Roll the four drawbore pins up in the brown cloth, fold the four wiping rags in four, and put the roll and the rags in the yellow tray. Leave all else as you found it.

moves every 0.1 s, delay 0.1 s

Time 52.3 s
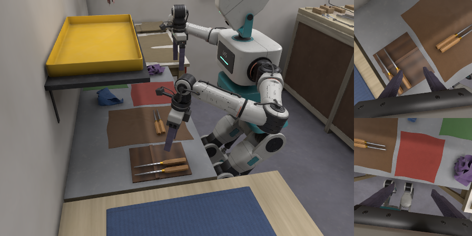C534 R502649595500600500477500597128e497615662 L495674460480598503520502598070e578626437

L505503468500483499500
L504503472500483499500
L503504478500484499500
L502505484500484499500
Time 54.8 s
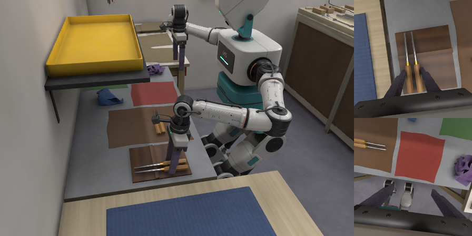C534 R502649595500600500477500597128e497615662 L495687443483598496479500598052e581628436

hold
L500500500500500500492
hold
hold
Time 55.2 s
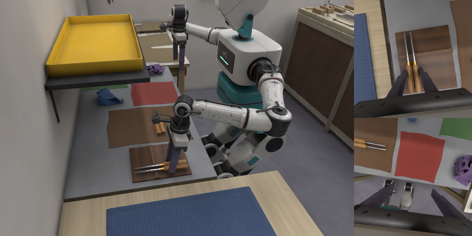C534 R502649595500600500477500597128e497615662 L495687443483599496479500598044e581628436

hold
L500500500500500500493
hold
hold
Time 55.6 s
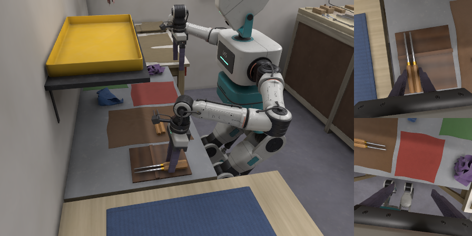C534 R502649595500600500477500597128e497615662 L495687443483598496479500598039e581628436

hold
L500500500500500500491
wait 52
L501494501
L502487501
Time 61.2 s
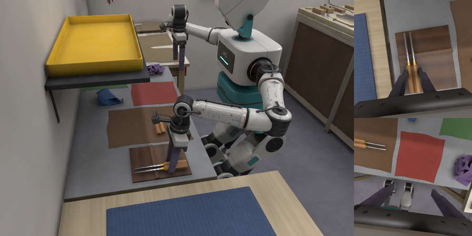C534 R502649595500600500477500597128e497615662 L495687443483598496479500598038e581628436

L503481502
L503480504500499500500
L502484506500495501500
L501489508500491501500
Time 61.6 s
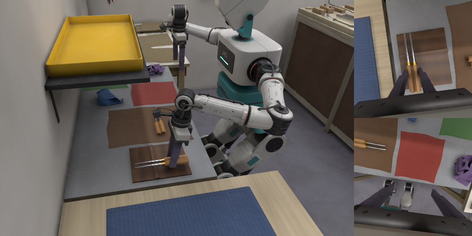C534 R502649595500600500477500597128e497615662 L496680444483598496478500598038e581627436

L500492513501487501500
L499493519501484502500e496496502
L498494524500484502500e493496502
L497494528501484502500e489496503
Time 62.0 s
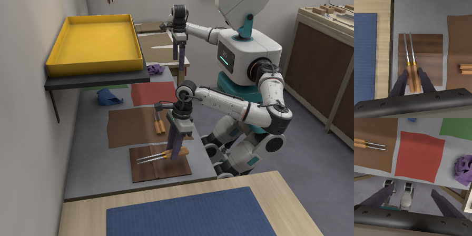C534 R502649595500600500477500597128e497615662 L496677448482598494463499593038e580625436

L496495532501484502500
L496495535501484502500
L495496537501483502500
L495496538501483502500
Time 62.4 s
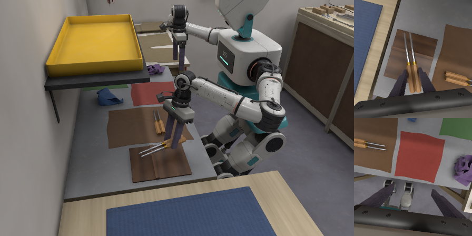C534 R502649595500600500477500597128e497615662 L495674463481597489439497579038e574624438

L494497539501484502500
L494497538501484502500
L494498536501484502500
L494499535501483502500e470495517
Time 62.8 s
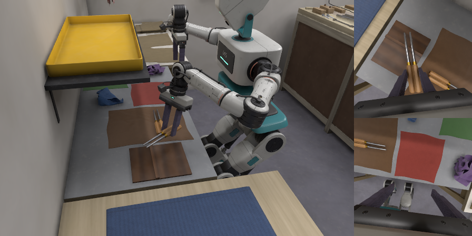C534 R502649595500600500477500597128e497615661 L492673480481597485421494561038e561624443

L493500534501483501500e470493519
L493500533501484500500e470495521
L492501535502484500500e471489524
L491501537502483500500e472489525
